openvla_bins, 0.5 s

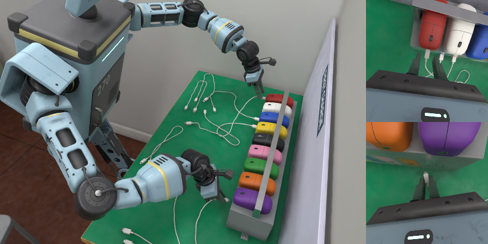R 134 263 1010, 47 67 57, -6 67 -74, 11. L 350 -129 1315, 39 78 49, -40 62 -68, 30. Base. Camera 917, 3 -74 -67

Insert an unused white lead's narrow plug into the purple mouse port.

117 96 85 125 169 160 0 108 116 121 125 179 175 69 128 128 128
